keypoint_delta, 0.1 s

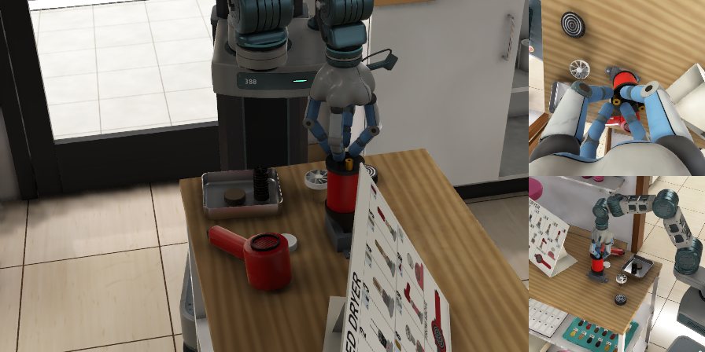R 115 720 1230, 0 100 0, -27 0 -96, 24, tips 0 -21 157, 21 0 158, 0 21 158, -21 0 157. Base. Camera 901, -1 53 84, 100 3 0

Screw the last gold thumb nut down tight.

R500499500480500496520500504t500500500i500500499m500501500r500500500 B500500500
